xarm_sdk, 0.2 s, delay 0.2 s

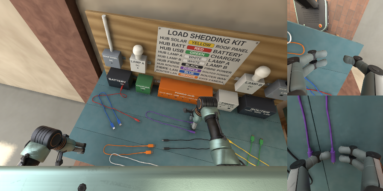R 429 -291 3, 0 0 -100, 96 -28 0, 17, tips 0 -18 128, 12 16 129, -12 16 129. L 256 341 77, 0 0 -100, 0 100 0, 36, tips 0 27 130, 12 -26 131, -12 -26 130. Base. Head 0 58. Camera 120 1 817, 52 0 -85, 0 -100 0
right.set_servo_cartesian([429.4, -291.1, 3.2, -179.9, 0.0, 73.7])
right.set_gripper_position(115)
right.move_thumb(0.0, -18.0, 127.9)
right.move_index(11.5, 15.9, 129.1)
right.move_middle(-11.5, 16.3, 129.1)
left.set_servo_cartesian([256.0, 341.5, 76.9, -179.9, 0.0, 179.9])
left.set_gripper_position(245)
left.move_thumb(0.0, 27.4, 129.5)
left.move_index(11.5, -26.1, 131.0)
left.move_middle(-11.5, -26.1, 130.2)
base.move(0.0, 0.0, 0.0)
head.move(0.0, 58.5)

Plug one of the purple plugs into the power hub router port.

right.set_servo_cartesian([429.0, -291.5, -4.2, -179.9, 0.0, 73.0])
right.set_gripper_position(146)
right.move_thumb(0.0, -20.1, 129.1)
right.move_index(11.5, 18.9, 130.4)
right.move_middle(-11.5, 18.8, 130.4)
left.set_servo_cartesian([256.2, 341.3, 76.9, -179.9, 0.0, 179.8])
left.move_thumb(0.0, 27.8, 130.4)
left.move_index(11.5, -26.0, 131.0)
left.move_middle(-11.5, -25.9, 130.2)
base.move(0.1, -0.1, 0.0)
head.move(-0.1, 58.3)
